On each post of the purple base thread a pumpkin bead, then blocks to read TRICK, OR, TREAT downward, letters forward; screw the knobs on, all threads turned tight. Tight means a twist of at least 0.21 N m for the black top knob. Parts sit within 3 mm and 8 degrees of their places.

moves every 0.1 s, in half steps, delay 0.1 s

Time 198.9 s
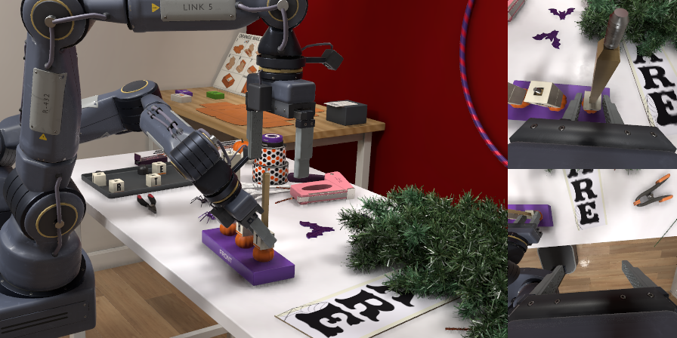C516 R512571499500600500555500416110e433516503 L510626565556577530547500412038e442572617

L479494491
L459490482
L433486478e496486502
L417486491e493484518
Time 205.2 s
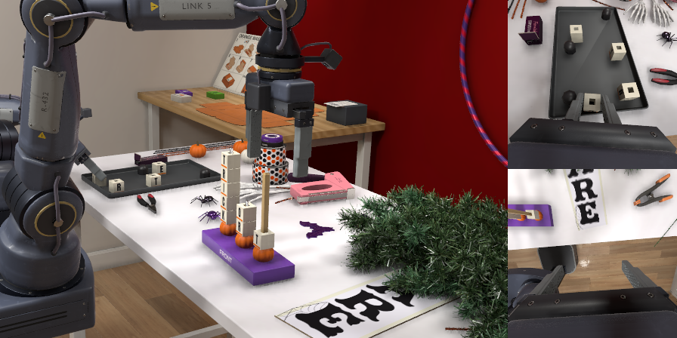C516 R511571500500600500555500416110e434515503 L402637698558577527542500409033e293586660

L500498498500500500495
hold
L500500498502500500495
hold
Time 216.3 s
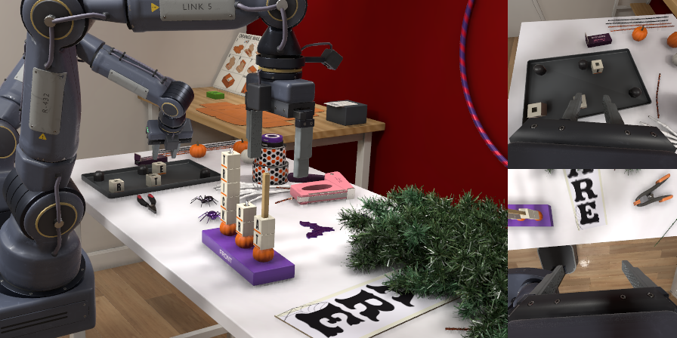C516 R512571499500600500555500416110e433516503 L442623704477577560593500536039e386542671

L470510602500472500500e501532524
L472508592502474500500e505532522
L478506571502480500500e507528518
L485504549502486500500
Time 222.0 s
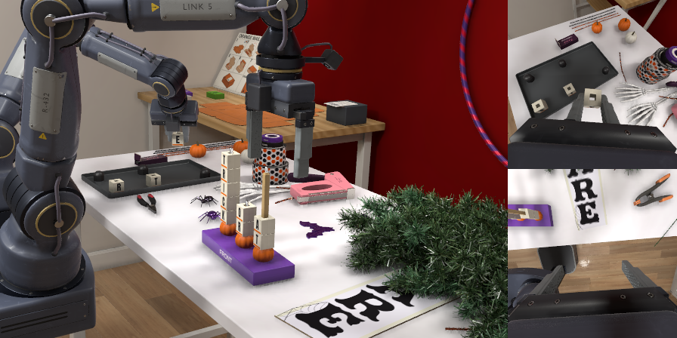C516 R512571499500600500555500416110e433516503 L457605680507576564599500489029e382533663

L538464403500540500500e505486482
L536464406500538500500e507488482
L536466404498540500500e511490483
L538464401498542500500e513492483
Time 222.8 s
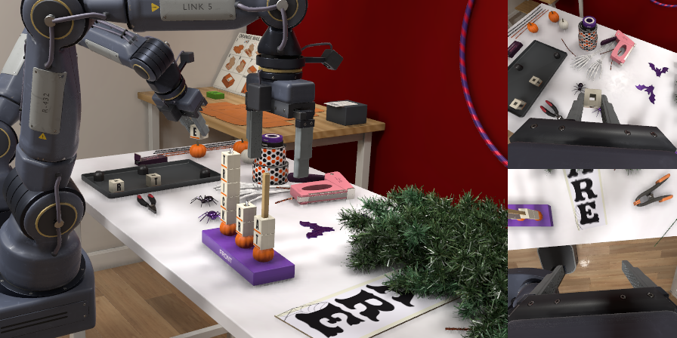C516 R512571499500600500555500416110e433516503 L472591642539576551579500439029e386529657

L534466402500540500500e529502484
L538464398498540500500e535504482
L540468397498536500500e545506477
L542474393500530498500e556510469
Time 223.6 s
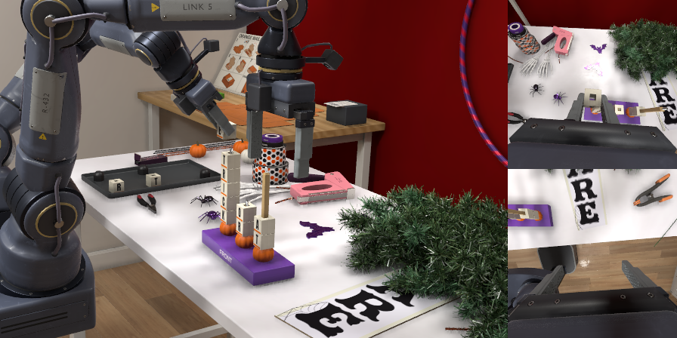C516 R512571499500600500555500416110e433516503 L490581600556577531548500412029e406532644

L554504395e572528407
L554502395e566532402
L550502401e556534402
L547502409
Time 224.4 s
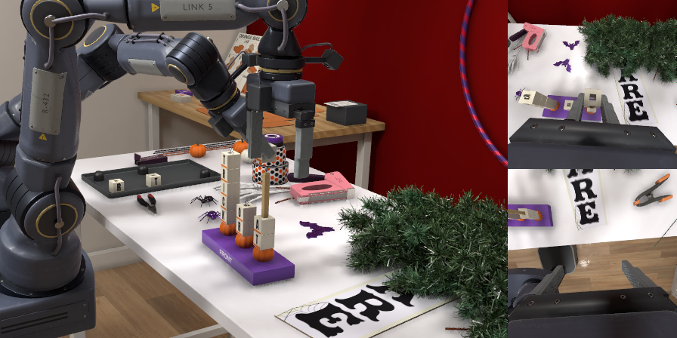C516 R512571499500600500555500416110e433516503 L509583565556577531548500412029e428544609

L498498498
L496498500
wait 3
L494498500
hold
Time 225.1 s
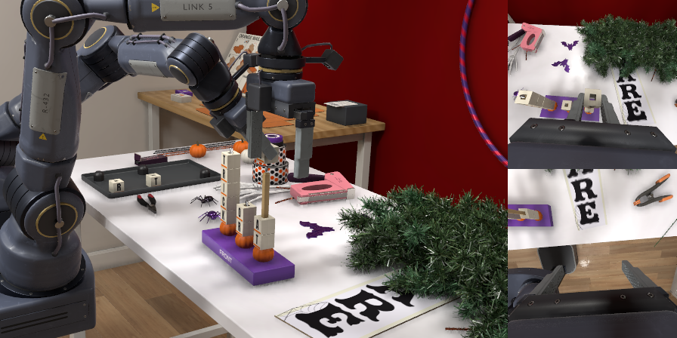C516 R512571499500600500555500416110e433516503 L510583564557577531548500412029e428544608

hold
hold
L496508502
L496520502500502500500
L496528502
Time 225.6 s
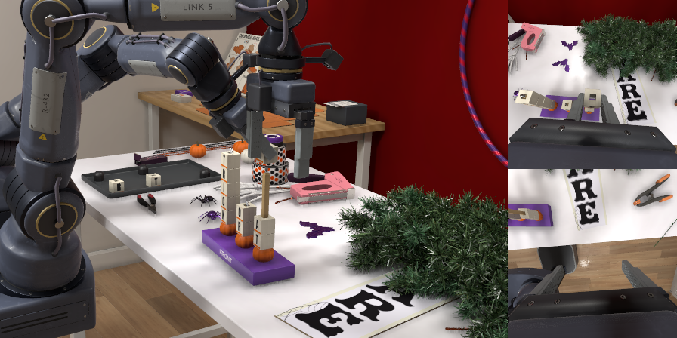C516 R512571499500600500555500416110e433516503 L509584564557577531548500412029e428544608

L498530500
L498534500
L498542500e512518507
L496560500e517524509
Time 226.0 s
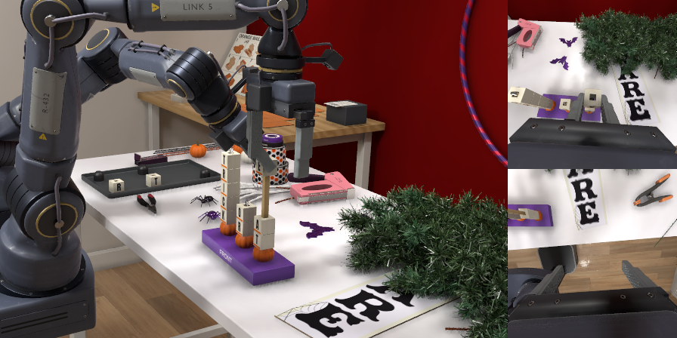C516 R512571499500600500555500416110e433516503 L509590564557576530547500412029e429545609

L496574500e518526507
L496574500e516526503
L496560500
L496542500
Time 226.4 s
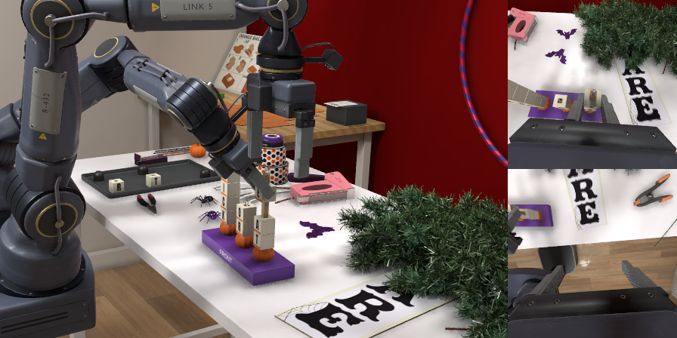C516 R512571499500600500555500416110e433516503 L509604564557577530547500412029e432550611

L496524500
L496512500
hold
hold
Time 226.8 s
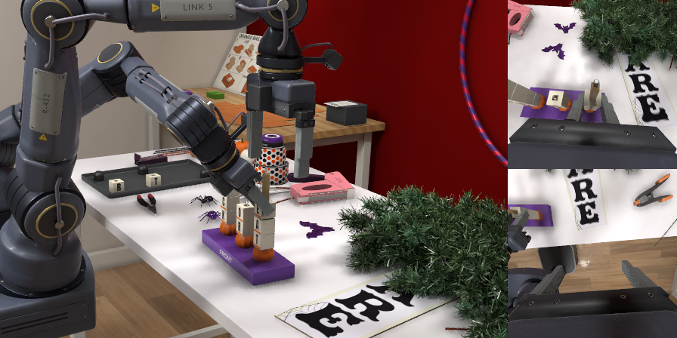C516 R512571499500600500555500416110e433516503 L509610564557576530547500412029e433552611

hold
L496498500500500500510
hold
hold
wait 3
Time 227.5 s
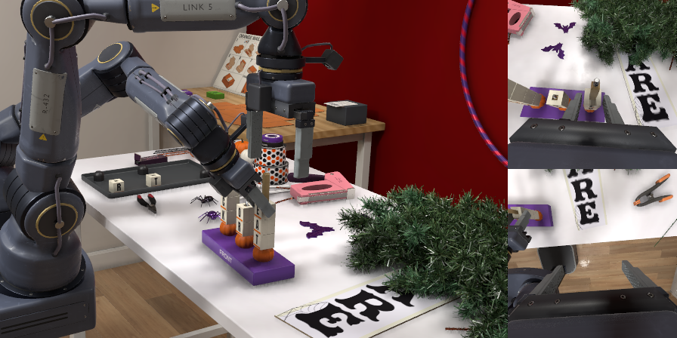C516 R512571499500600500555500416110e433516503 L509610564557577530547500412039e433552611

L490496497
L471492488
L447488481500498500500
L421486483500492500500e484474501
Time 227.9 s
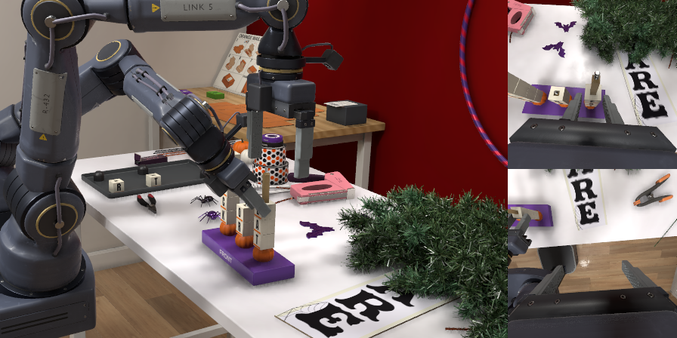C516 R512571499500600500555500416110e433516503 L506610562557577530547500412039e433551611

L415486513500484500500
L419492559500472500500
L432496598500464500500
L437498610500460500500e474474560
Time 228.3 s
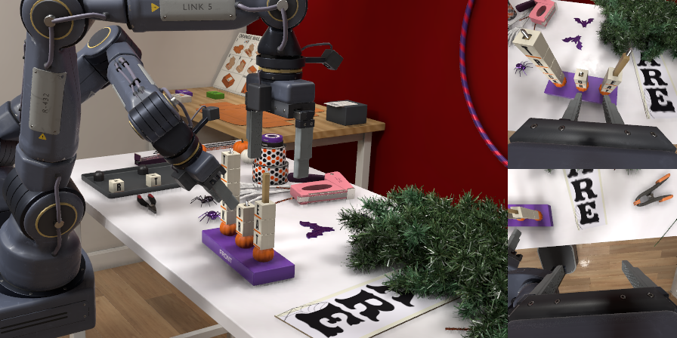C516 R512571499500600500555500416110e433516503 L488608571551576539561500421039e427543617

L437498610500460502500e472480562
L437500610500460502500e468480560
L437500612500460502500e463478558
L435500612500460500500e459478559
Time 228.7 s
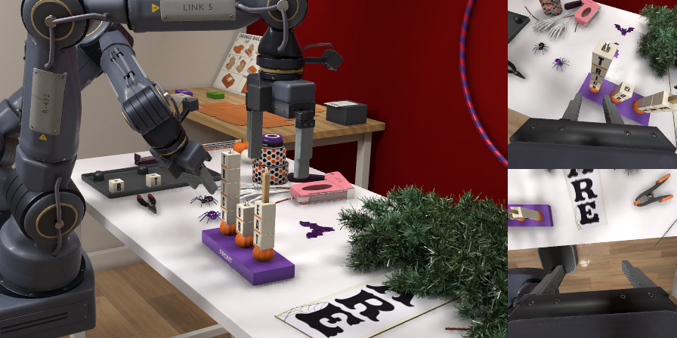C516 R512571499500600500555500416110e433516503 L478608590540577550578500437039e422539626

L433502612500460500500e457480557
L432506608500460500500e455482555
L432510604500460502500e455486551
L430516602500460502500e455488547
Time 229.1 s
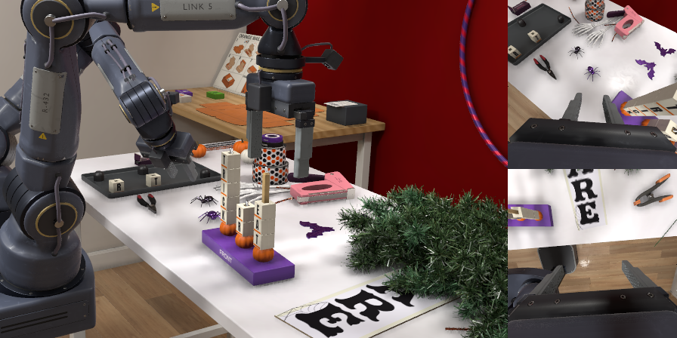C516 R512571499500600500555500416110e433516503 L463609615523577560593500464039e411534641

L428520603500460500500e453490547
L430520600500460500500e451490543
L428522601500460500500e448492541
L428522601502460500500e446492539
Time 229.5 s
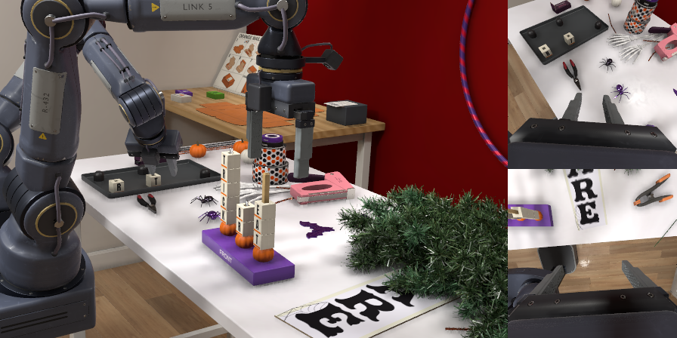C516 R512571499500600500555500416110e433516503 L451613633508577563599500488039e403532648

L428520597500462500500e448496535
L428520597500462502500e446496535
L430520596500462500500
L430522596500462500500
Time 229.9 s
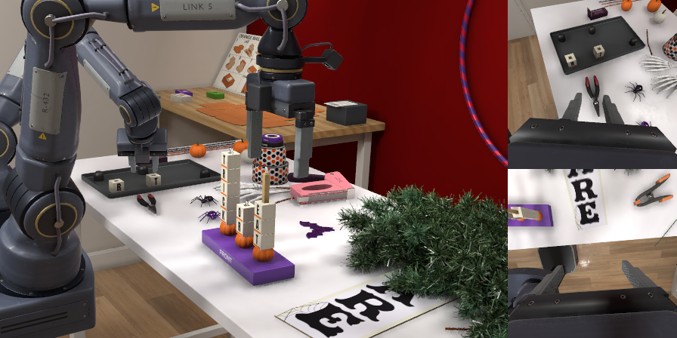C516 R512571499500600500555500416110e433516503 L436618653490577563599500515039e392531656

L430522596500462500500
L431520592500462500500
L433520588502464500500e459506523
L441518580502468500500e465508522
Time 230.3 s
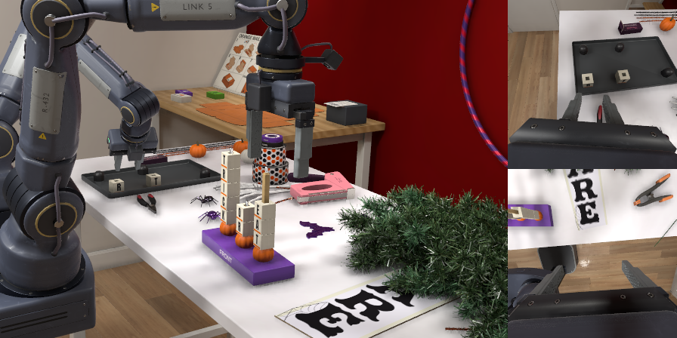C516 R512571499500600500555500416110e433516503 L421623675472577558590500544039e379530662

L454514563500474500500
L467508546500482500500
L480504525500490500500
hold
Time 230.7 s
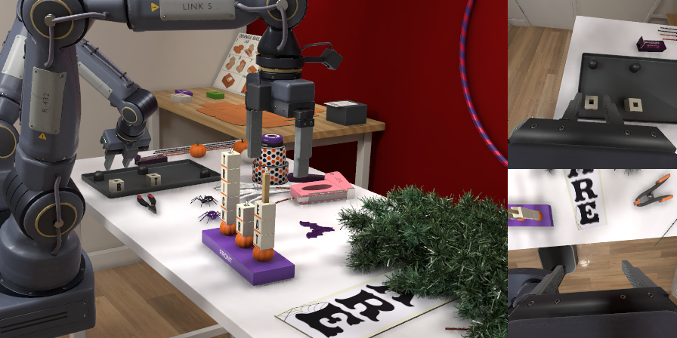C516 R512571499500600500555500416110e433516503 L413625685464577553583500556039e375531664

hold
hold
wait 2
L500500500
hold
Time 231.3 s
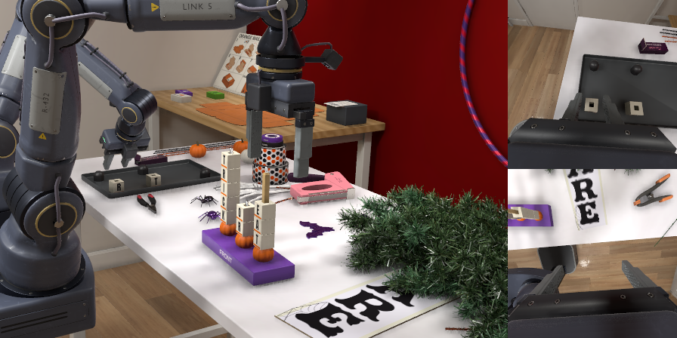C516 R512571499500600500555500416110e433516503 L413625685463577553582500557039e374531664

hold
hold
L498512498
L498526500
L498540500
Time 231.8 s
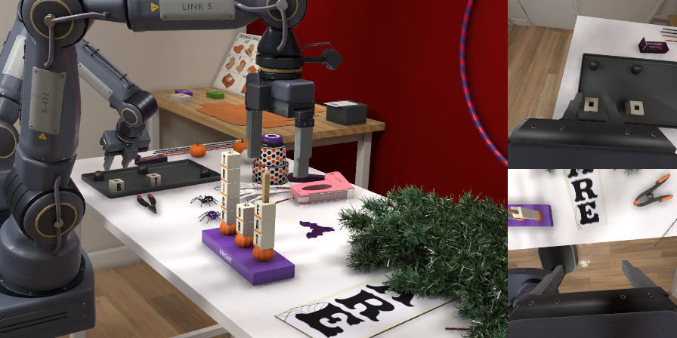C516 R512571499500600500555500416110e433516503 L414627685463577553582500557039e375532664

L498546500500498500500
L498544500
L498536500
L498524498
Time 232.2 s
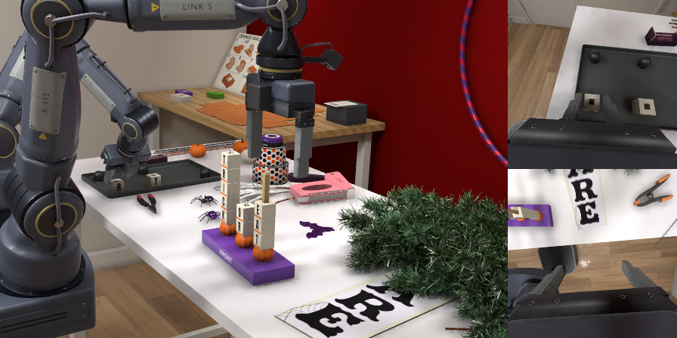C516 R512571499500600500555500416110e433516503 L414637685463576553582500557039e381537668

L498518498e507514512
L498508500
hold
hold
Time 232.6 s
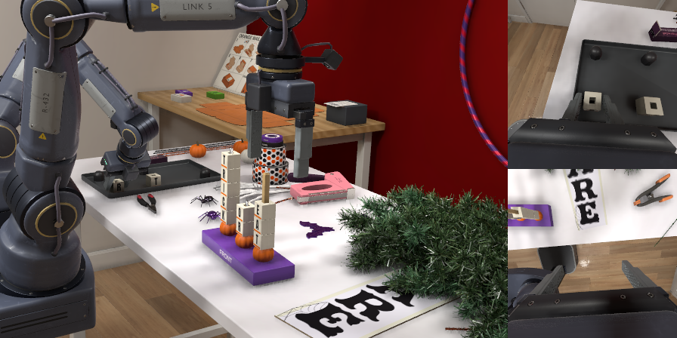C516 R512571499500600500555500416110e433516503 L413639685463577553582500557039e382539670

L498500498500500500495
hold
L498500500500500500495
hold
L498498500500500500495
hold
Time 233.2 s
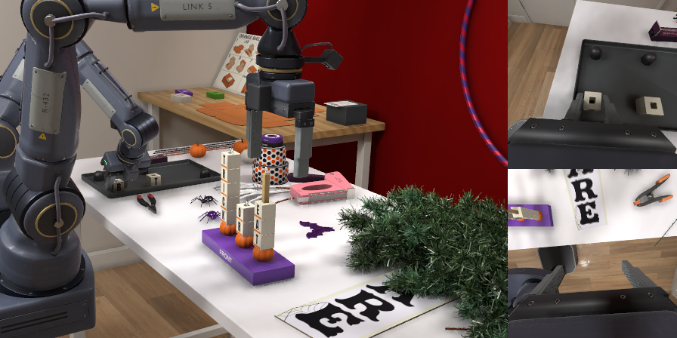C516 R512571499500600500555500416110e433516503 L413639685463576553582500557034e382539670

L498498498500500500495
hold
L498500500500500498495
L498500500500500498495
hold
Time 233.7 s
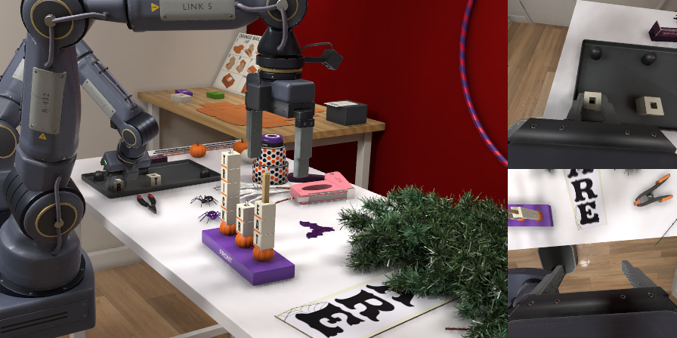C516 R512571499500600500555500416110e433516503 L413639685463577553582500557030e382539670

L498500500500500500495
L500496500500500500504
L500480500
L500456498500502500500
L502432496500504500500
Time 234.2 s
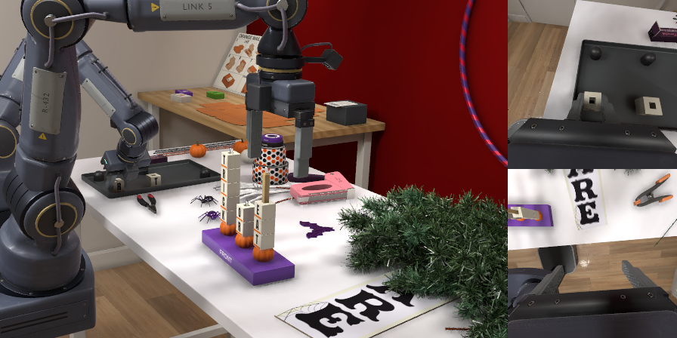C516 R512571500500600500555500416110e433516503 L414637685463577553582500557029e380536668

L507418490500508500500
L526422472500518500500
L543438457500530500500e492478474
L555452447500538500500e505486482
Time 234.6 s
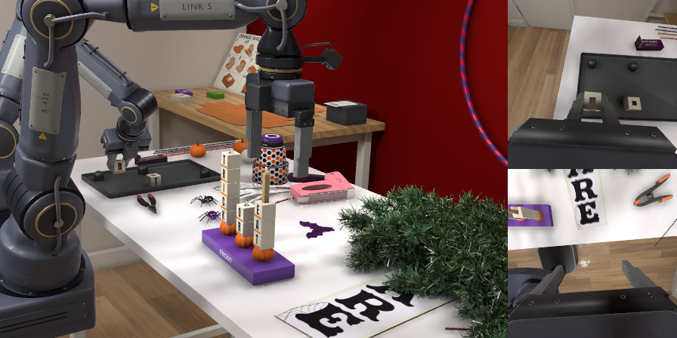C516 R512571499500600500555500416110e433516503 L416623683467577555586500552029e375530662

L557460446502540500500e509490483
L557464444500540500500e513492483
L557466444500540500500e513494485
L555466445500538500500
